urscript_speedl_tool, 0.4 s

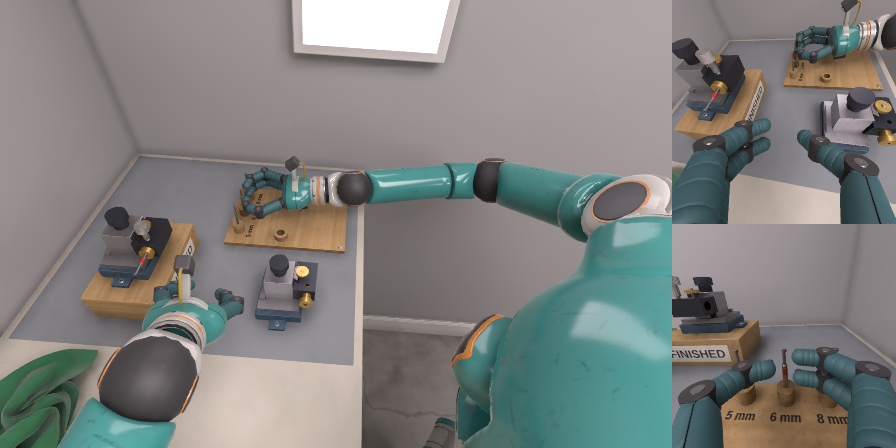R -173 520 563, -99 11 -1, -1 0 100, 15, tips 0 -17 130, 12 15 130, -12 16 130. L -173 467 287, -14 64 75, 99 14 7, 28, tips 0 23 145, 12 -22 146, -12 -22 146. Base. Camera 587, 3 73 68, 100 -4 0

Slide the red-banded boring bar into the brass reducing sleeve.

speedl(in_tool([-0.006, 0.000, 0.014, 0.00, 0.00, 0.00]), a=5) # right
rq_move(223) # right
set_thumb([0.000, 0.000, 0.000]) # right
set_index([0.000, 0.000, 0.000]) # right
set_middle([0.000, 0.000, 0.000]) # right
speedl(in_tool([0.000, 0.000, 0.000, 0.00, 0.00, 0.00]), a=5) # left
rq_move(197) # left
set_thumb([0.000, 0.000, 0.000]) # left
set_index([0.000, 0.000, 0.000]) # left
set_middle([0.000, 0.000, 0.000]) # left
set_base([0.000, 0.000, 0.000])
